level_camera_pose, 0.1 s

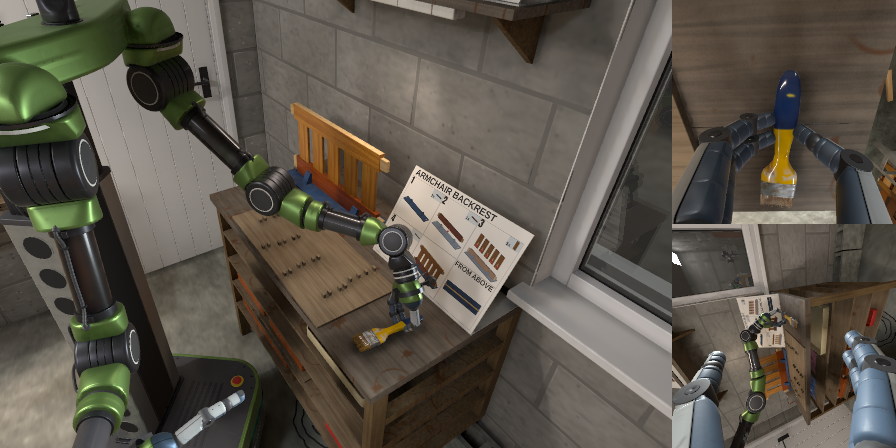R -178 684 377, 71 35 61, -31 93 -18, 126, tips 0 -75 146, 12 74 147, -12 74 147. L 174 873 773, 0 100 1, 44 1 -90, 17, tips 0 18 144, 12 -17 146, -12 -15 146. Base. Camera 901, 0 59 81, 100 0 0
R455671344571535561469593482126t500500500i500500500m500500500 L544718443500600501544501410017t500500500i500500500m500500500 B500500500

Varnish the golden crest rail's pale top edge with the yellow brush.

L542706445503599510552507415003t500477489i500518493m500518493
